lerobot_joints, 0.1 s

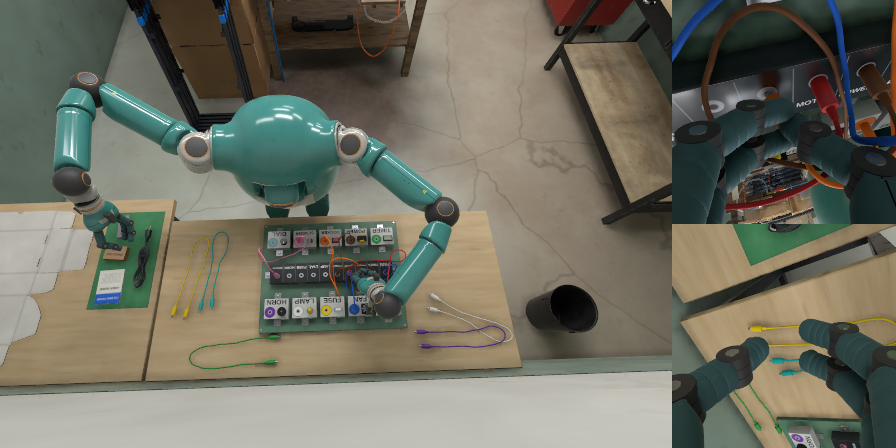R joints 94 143 -69 130 114 -69 -149, 310 -468 1055, 33 0 -94, -89 32 -32, 19, tips 0 -19 146, 12 18 147, -12 18 147. L joints 86 71 -70 92 121 -100 121, 398 253 897, -56 -20 -80, -8 -95 29, 0, tips 0 6 145, 12 -2 145, -12 -1 144. Torso joints 435. Base. Camera 643 164 1951, -38 1 -93, 4 100 -1
{"right_j1.pos": 93.9, "right_j2.pos": 142.8, "right_j3.pos": -68.9, "right_j4.pos": 130.1, "right_j5.pos": 114.2, "right_j6.pos": -69.3, "right_j7.pos": -149.1, "right_grip.pos": 15, "right_thumb_x.pos": 0.0, "right_thumb_y.pos": -18.7, "right_thumb_z.pos": 145.7, "right_index_x.pos": 11.5, "right_index_y.pos": 17.9, "right_index_z.pos": 147.0, "right_middle_x.pos": -11.5, "right_middle_y.pos": 17.5, "right_middle_z.pos": 146.6, "left_j1.pos": 85.7, "left_j2.pos": 70.8, "left_j3.pos": -69.8, "left_j4.pos": 92.3, "left_j5.pos": 121.0, "left_j6.pos": -99.6, "left_j7.pos": 121.3, "left_grip.pos": 0, "left_thumb_x.pos": 0.0, "left_thumb_y.pos": 5.9, "left_thumb_z.pos": 144.7, "left_index_x.pos": 11.5, "left_index_y.pos": -1.6, "left_index_z.pos": 144.8, "left_middle_x.pos": -11.5, "left_middle_y.pos": -1.0, "left_middle_z.pos": 144.0, "t1.pos": 434.8, "forward.pos": 0.0, "left.pos": 0.0, "turn_left.pos": 0.0}

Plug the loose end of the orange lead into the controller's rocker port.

{"right_j1.pos": 93.9, "right_j2.pos": 142.8, "right_j3.pos": -68.5, "right_j4.pos": 130.1, "right_j5.pos": 114.3, "right_j6.pos": -69.5, "right_j7.pos": -148.9, "right_grip.pos": 15, "right_thumb_x.pos": 0.0, "right_thumb_y.pos": -18.6, "right_thumb_z.pos": 145.8, "right_index_x.pos": 11.5, "right_index_y.pos": 17.9, "right_index_z.pos": 147.1, "right_middle_x.pos": -11.5, "right_middle_y.pos": 17.3, "right_middle_z.pos": 146.6, "left_j1.pos": 84.7, "left_j2.pos": 70.7, "left_j3.pos": -70.3, "left_j4.pos": 92.6, "left_j5.pos": 119.8, "left_j6.pos": -98.5, "left_j7.pos": 121.0, "left_grip.pos": 0, "left_thumb_x.pos": 0.0, "left_thumb_y.pos": 0.4, "left_thumb_z.pos": 142.3, "left_index_x.pos": 11.5, "left_index_y.pos": -1.1, "left_index_z.pos": 144.3, "left_middle_x.pos": -11.5, "left_middle_y.pos": -1.5, "left_middle_z.pos": 144.4, "t1.pos": 434.0, "forward.pos": 0.0, "left.pos": 0.0, "turn_left.pos": 0.0}
